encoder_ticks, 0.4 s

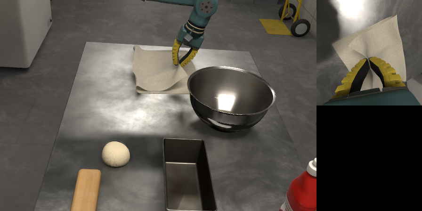R joints 8 15 55 19 -1 -105 87, 411 -120 72, -28 2 -96, -96 8 28, 0. Torso joints 431. Camera 248 -1251 700, 8 81 -58, 100 -4 8
2134,2213,2678,2262,2036,855,3040,0,431

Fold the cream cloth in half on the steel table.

2127,2318,2571,2217,2025,902,3003,0,431
